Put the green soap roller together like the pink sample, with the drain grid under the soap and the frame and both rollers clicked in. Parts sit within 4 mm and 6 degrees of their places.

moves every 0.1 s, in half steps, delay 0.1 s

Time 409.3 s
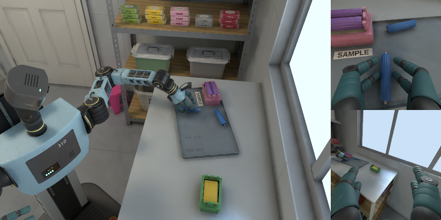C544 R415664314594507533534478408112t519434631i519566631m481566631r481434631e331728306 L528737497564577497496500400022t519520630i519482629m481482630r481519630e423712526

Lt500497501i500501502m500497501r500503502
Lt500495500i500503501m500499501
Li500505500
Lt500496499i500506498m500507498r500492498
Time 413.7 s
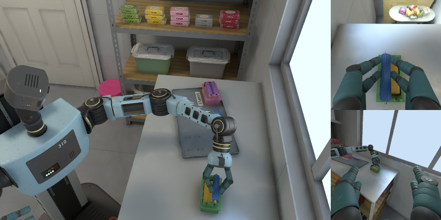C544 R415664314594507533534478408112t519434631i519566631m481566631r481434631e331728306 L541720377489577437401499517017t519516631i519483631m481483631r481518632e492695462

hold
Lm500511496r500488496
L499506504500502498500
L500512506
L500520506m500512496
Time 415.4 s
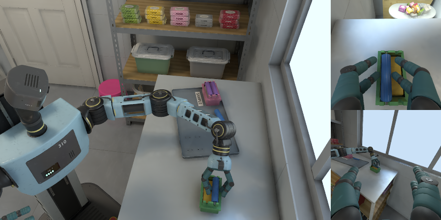C544 R415664314594507533534478408112t519434631i519566631m481566631r481434631e331728306 L542726378488577437402500518036t519526631i519474631m481477629r481522629e492697463

Lm500496502
Lr500503501
Lr500502501
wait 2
L494474499
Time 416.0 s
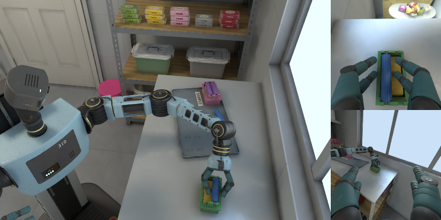C544 R415664314594507533534478408112t519434631i519566631m481566631r481434631e331728306 L542726378488577437402500518036t519526631i519474631m481473631r481527631e492697463

L493454496500498500500t500493500i500506500m500506500r500494500
L493452494t500487500i500512500m500512500r500488500
Lt500487500m500512500r500488500
L498488500t500494500i500512500m500512500r500488500
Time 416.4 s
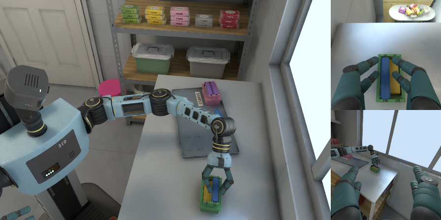C544 R415664314594507533534478408112t519434631i519566631m481566631r481434631e331728306 L541720377489577437402500517017t519516631i519482631m481482631r481518631e492695462

Lt500495500i500505500m500506500r500494500
Li500505500m500505500r500495500
Lt500493498i500507497m500508497r500492497
Lt500498499i500501499m500502499r500499499
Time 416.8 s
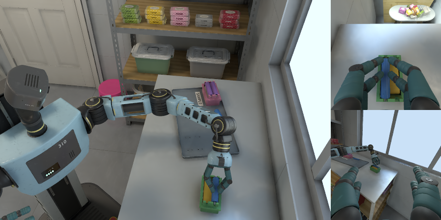C544 R415664314594507533534478408112t519434631i519566631m481566631r481434631e331728306 L541719377489577437402500517005t519510631i519489631m481490631r481510631e492695462

L498500501i500501500r500500501
L498510501t500502501m500498501r500502501
L498520501i500499501
L498524501
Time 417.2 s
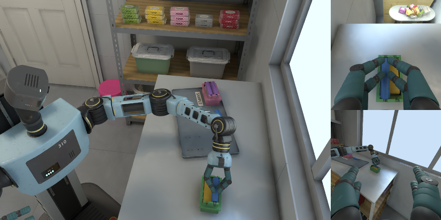C544 R415664314594507533534478408112t519434631i519566631m481566631r481434631e331728306 L541721377489577437402500517004t519510631i519490631m481490631r481510631e492695462

L498520500
L498518500
L496518499
L498518500
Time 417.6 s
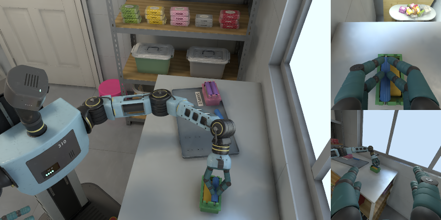C544 R415664314594507533534478408112t519434631i519566631m481566631r481434631e331728306 L541723377489577437402500517004t519510631i519490631m481489631r481509630e492696463

Lr500501501
Lr500502501
Lm500502500
hold
Lm500503500
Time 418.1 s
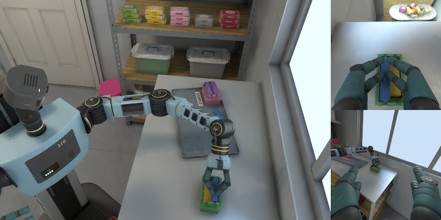C544 R415664314594507533534478408112t519434631i519566631m481566631r481434631e331728306 L541723377490577437402501517004t519510631i519490631m481488631r481510631e492696463

Lr500502502
hold
L500502502
L500478506502498500500m500504501
L505464530502496499500t500512500i500488501m500490501r500516501
L511458571503490495500t500515500i500485500m500484500r500522500
L517464610504486493500m500485499r500515499
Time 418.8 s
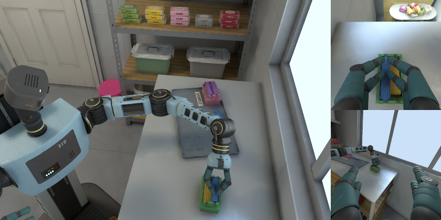C544 R416664313594507533534478408112t519434631i519566631m481566631r481434631e331728306 L542720379490578438401501516015t519516631i519485631m481486632r481517632e492695465

L520476633506484491500r500506499
L524488638506484491500r500499499e475496591
L524494638509484490500m500499500
L524498638508484492500
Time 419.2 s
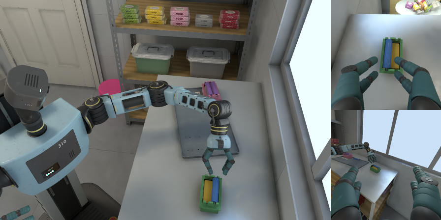C544 R415664314594507533534478408112t519434631i519566631m481566631r481434631e331728306 L546716399500580440400506507034t519525631i519475631m481474631r481527631e488694481

L523500638508484492500
L524502638508484492500
L524504638509482490500
L524506638509482490500
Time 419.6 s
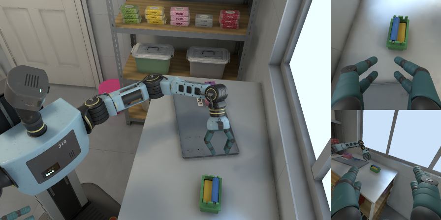C544 R415664314594507533534478408112t519434631i519566631m481566631r481434631e331728306 L550716422510582443401511498034t519525631i519475631m481474631r481526631e483696493

L523508638510482492500
L523508636510482492500
L525510636510482492500
L525510636510482492500
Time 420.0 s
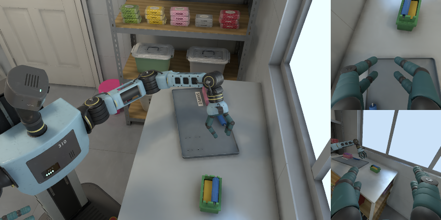C544 R415664314594507533534478408112t519434631i519566631m481566631r481434631e331728306 L555718445519584449402516489034t519525631i519475631m481474631r481526631e477698501

L525514636510482492500
L522516632510482492500
L520518623510484492500
L517520603510486494500
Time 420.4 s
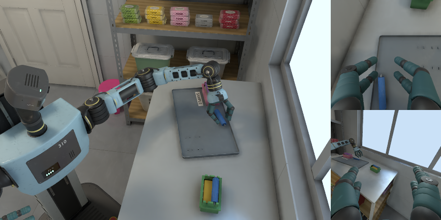C544 R416664314594507533534478408112t519434631i519566631m481566631r481434631e331728306 L560720467528585456404521480034t519525631i519475631m481474631r481526631e473699505

L512520575507490496500
L507518547505492497500
L502510523
hold
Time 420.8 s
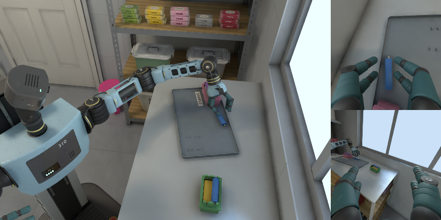C544 R416664314594507533534478408112t519434631i519566631m481566631r481434631e331728306 L562724479532586460406524475034t519525631i519475631m481474631r481526631e472700507

hold
hold
L496524501489504495500
L496546501479506493500
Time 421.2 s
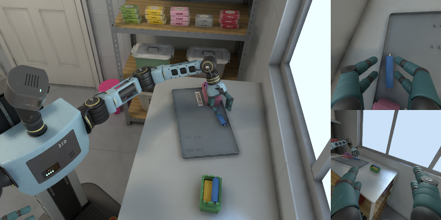C544 R416664314594507533534478408112t519434631i519566631m481566631r481434631e331728306 L562725480533586460406524475034t519525631i519475631m481474631r481526631e471700507

L495560503477506492500
L497556503481504495500t500499500m500501500r500499500
L497544503t500495499i500506499m500507499r500494499
L498530501t500499500i500500501m500501500r500499500
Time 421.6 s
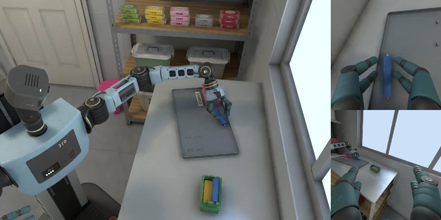C544 R416664314594507533534478408112t519434631i519566631m481566631r481434631e331728306 L562734480534579450406524475032t519524631i519475631m481475631r481525631e468701511

L498516501i500501500r500499500
L498506500m500498500
Lm500499500
Lt500495500i500504500m500505500r500496500
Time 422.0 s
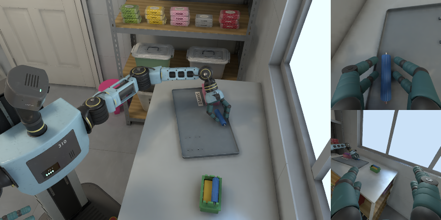C544 R416664314594507533534478408112t519434631i519566631m481566631r481434631e331728306 L562736480534579449406524475031t519524631i519477631m481476631r481524631e467702511

Lm500505500
Lt500494500i500504500r500496500
Lt500496500i500504500m500505500r500496500
Lt500496499i500504499m500505499r500496499
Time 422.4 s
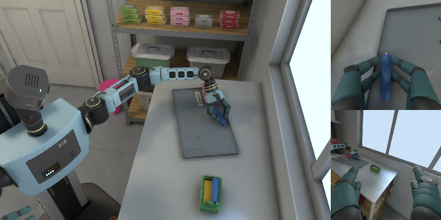C544 R416664314594507533534478408112t519434631i519566631m481566631r481434631e331728306 L562736480534579449406524475021t519518631i519481631m481481631r481520631e467702511

Lt500489496i500516494m500516494r500484494
Lt500483492i500525488m500526488r500474488
Lt500487494i500521490m500524489r500476489
Lt500508503i500490504m500500501r500499501
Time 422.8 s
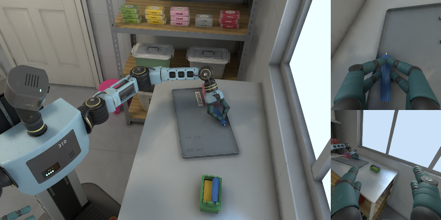C544 R416664314594507533534478408112t519434631i519566631m481566631r481434631e331728306 L562736480534579449406524475000t519507627i519495625m481484630r481517630e467702511

Li500488506m500499501
Lr500499501
hold
Lr500497500
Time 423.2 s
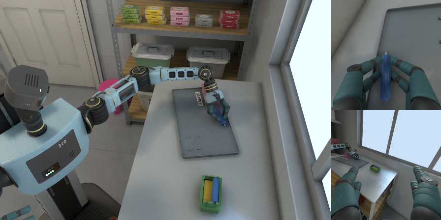C544 R415664314594507533534478408112t519434631i519566631m481566631r481434631e331728306 L562736480534579449406524475015t519516631i519485631m481482632r481518632e467702511

L498492500m500502500
L498480500
L496462491500502498500m500503500
L489442477501506496500r500497499
